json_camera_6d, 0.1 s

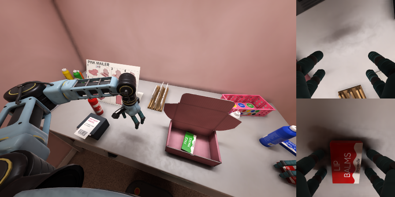R 651 338 447, 0 71 71, -98 -14 14, 70, tips 19 -43 131, 19 43 131, -19 43 131, -19 -43 131. L -78 107 512, -1 71 71, -75 -47 47, 75, tips 19 46 131, 19 -46 131, -19 -46 131, -19 46 131. Base. Head 17 45. Camera 572, 0 -71 -71
{"right": {"position": [0.651, 0.338, 0.447], "rotation": [-0.201, 0.691, -0.695, -0.980, -0.143, 0.140], "gripper": 0.070, "thumb": [0.019, -0.043, 0.131], "index": [0.019, 0.043, 0.131], "middle": [-0.019, 0.043, 0.131], "ring": [-0.019, -0.043, 0.131]}, "left": {"position": [-0.078, 0.107, 0.512], "rotation": [-0.667, 0.524, -0.530, -0.745, -0.475, 0.468], "gripper": 0.075, "thumb": [0.019, 0.046, 0.131], "index": [0.019, -0.046, 0.131], "middle": [-0.019, -0.046, 0.131], "ring": [-0.019, 0.046, 0.131]}, "base": [0.000, 0.000, 0.000], "head": [0.298, 0.782]}

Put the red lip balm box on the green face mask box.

{"right": {"position": [0.651, 0.338, 0.447], "rotation": [-0.201, 0.691, -0.695, -0.980, -0.143, 0.141], "gripper": 0.067, "thumb": [0.019, -0.039, 0.131], "index": [0.019, 0.039, 0.131], "middle": [-0.019, 0.038, 0.131], "ring": [-0.019, -0.039, 0.131]}, "left": {"position": [-0.078, 0.107, 0.512], "rotation": [-0.666, 0.524, -0.530, -0.746, -0.475, 0.468], "gripper": 0.075, "thumb": [0.019, 0.046, 0.131], "index": [0.019, -0.046, 0.131], "middle": [-0.019, -0.047, 0.131], "ring": [-0.019, 0.047, 0.131]}, "base": [0.000, 0.000, 0.000], "head": [0.296, 0.782]}
